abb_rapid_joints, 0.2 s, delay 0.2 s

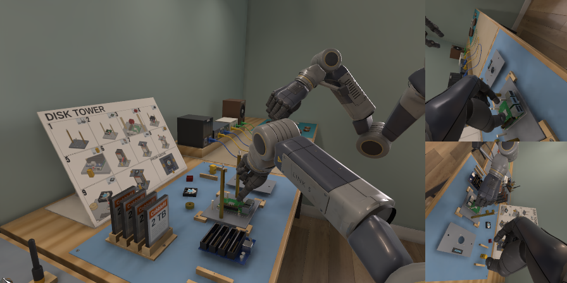R joints 50 40 -41 114 57 -96 -57, 479 -209 209, 44 -14 -89, 30 95 0, 21, tips 15 22 125, 15 72 125, 6 43 74, -10 40 66, -21 39 60. L joints 31 34 -67 93 45 -60 -59, 507 -5 60, 49 -1 -87, -1 100 -1, 10, tips 15 -28 124, 15 -63 126, 6 -43 74, -10 -40 66, -21 -39 60. Torso joints 586. Base. Camera 339 552 362, 41 -87 -27, -90 -43 2
T_ROB_R: MoveAbsJ [49.6,39.7,-41.1,113.8,56.9,-95.8,-57.1], vmax, fine, tool0;
T_ROB_R: g_MoveTo 20.7;
T_ROB_R: Set_thumb [14.7,21.9,124.5];
T_ROB_R: Set_index [15.3,71.6,125.4];
T_ROB_R: Set_middle [6.5,43.5,74.5];
T_ROB_R: Set_ring [-9.6,40.3,66.2];
T_ROB_R: Set_little [-21.0,38.8,59.9];
T_ROB_L: MoveAbsJ [30.7,34.3,-67.4,93.0,44.9,-60.0,-59.1], vmax, fine, tool0;
T_ROB_L: g_MoveTo 10.2;
T_ROB_L: Set_thumb [15.3,-27.8,124.5];
T_ROB_L: Set_index [15.4,-63.1,125.6];
T_ROB_L: Set_middle [6.4,-43.0,73.7];
T_ROB_L: Set_ring [-9.5,-40.2,65.8];
T_ROB_L: Set_little [-21.0,-39.2,59.9];
Set_torso [586.2];
Set_base [0.0,0.0,0.0];

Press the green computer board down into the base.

T_ROB_R: g_MoveTo 21.0;
T_ROB_R: Set_thumb [14.8,22.2,124.6];
T_ROB_R: Set_index [15.1,71.9,125.4];
T_ROB_R: Set_middle [6.4,43.7,74.9];
T_ROB_R: Set_ring [-9.7,40.4,66.6];
T_ROB_R: Set_little [-20.8,38.8,60.0];
T_ROB_L: MoveAbsJ [28.9,36.8,-65.7,89.5,48.8,-59.4,-61.1], vmax, fine, tool0;
T_ROB_L: g_MoveTo 3.0;
T_ROB_L: Set_thumb [14.8,-34.2,123.4];
T_ROB_L: Set_index [15.7,-56.7,124.5];
T_ROB_L: Set_middle [6.4,-43.2,73.2];
T_ROB_L: Set_ring [-10.5,-40.2,65.6];
T_ROB_L: Set_little [-21.0,-39.2,58.4];
